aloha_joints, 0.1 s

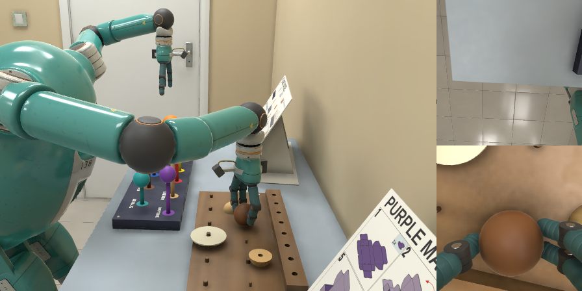R joints 95 51 -68 88 84 -89 -52, 551 -143 35, 0 0 -100, -33 94 0, 46, tips 0 -31 145, 12 31 147, -12 32 146. L joints 133 132 -93 126 -72 104 -67, 283 460 216, 0 0 -100, 0 -100 0, 126, tips 0 75 145, 12 -74 147, -12 -74 147. Torso joints 418. Base. Camera 482 -1042 508, 0 95 -32, 100 1 3
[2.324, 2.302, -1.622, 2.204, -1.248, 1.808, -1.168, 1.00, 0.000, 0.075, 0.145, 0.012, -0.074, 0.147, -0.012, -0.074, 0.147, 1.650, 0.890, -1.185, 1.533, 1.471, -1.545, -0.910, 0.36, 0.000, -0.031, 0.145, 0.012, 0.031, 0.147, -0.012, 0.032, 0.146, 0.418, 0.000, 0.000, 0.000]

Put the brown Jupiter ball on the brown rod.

[2.324, 2.303, -1.622, 2.204, -1.248, 1.808, -1.168, 1.00, 0.000, 0.075, 0.145, 0.012, -0.074, 0.147, -0.012, -0.074, 0.147, 1.671, 0.900, -1.170, 1.540, 1.490, -1.572, -0.908, 0.25, 0.000, -0.018, 0.142, 0.012, 0.021, 0.145, -0.012, 0.022, 0.145, 0.419, 0.000, 0.000, 0.000]
